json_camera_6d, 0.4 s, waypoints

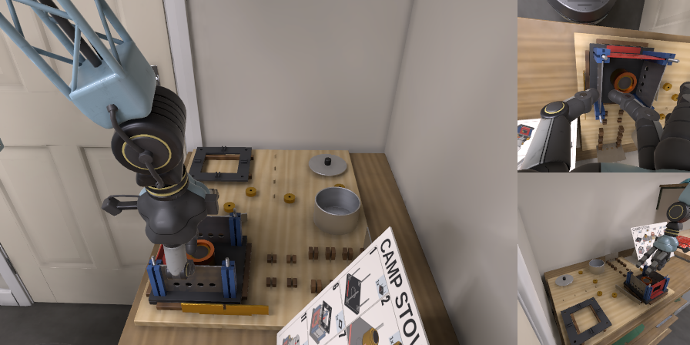R -120 141 671, 3 69 72, 3 -72 69, 15, tips 0 -20 176, 30 124 157, 0 18 178, -30 124 157. Base. Camera 634, -2 -81 -58
{"arm": {"position": [-0.120, 0.141, 0.671], "rotation": [-0.999, -0.001, 0.048, 0.034, -0.720, 0.694], "gripper": 0.015, "thumb": [0.000, -0.020, 0.176], "index": [0.030, 0.124, 0.157], "middle": [0.000, 0.018, 0.178], "ring": [-0.030, 0.124, 0.157]}, "base": [0.000, 0.000, 0.000]}

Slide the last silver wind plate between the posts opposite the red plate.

{"arm": {"position": [-0.109, 0.120, 0.658], "rotation": [-0.999, 0.033, 0.009, -0.018, -0.716, 0.698], "gripper": 0.015, "thumb": [0.000, -0.021, 0.176], "index": [0.030, 0.125, 0.157], "middle": [0.000, 0.018, 0.178], "ring": [-0.030, 0.124, 0.157]}, "base": [0.000, 0.000, 0.000]}
